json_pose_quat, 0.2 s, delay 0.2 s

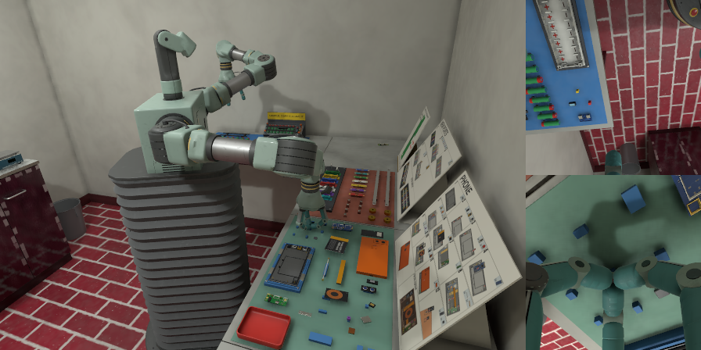R 448 -146 812, 0 0 -100, 10 -99 0, 3, tips 0 -10 133, 8 4 133, -9 5 133. L 164 589 1122, 0 0 -100, 0 -100 0, 142, tips 0 82 147, 71 -41 147, -71 -41 147. Base. Camera 281 -1075 1450, 1 91 -42, 100 -4 -6
{"right": {"position": [0.448, -0.146, 0.812], "rotation": [0.000, -0.999, -0.051, 0.000], "gripper": 0.003, "thumb": [0.000, -0.010, 0.133], "index": [0.008, 0.004, 0.133], "middle": [-0.009, 0.005, 0.133]}, "left": {"position": [0.164, 0.589, 1.122], "rotation": [0.001, 1.000, 0.000, -0.001], "gripper": 0.142, "thumb": [0.000, 0.082, 0.147], "index": [0.071, -0.041, 0.147], "middle": [-0.071, -0.041, 0.147]}, "base": [0.000, 0.000, 0.000]}

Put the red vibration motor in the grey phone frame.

{"right": {"position": [0.448, -0.146, 0.817], "gripper": 0.000, "thumb": [0.000, -0.006, 0.131], "index": [0.004, 0.003, 0.130], "middle": [-0.005, 0.002, 0.130]}, "left": {"position": [0.165, 0.589, 1.122]}}
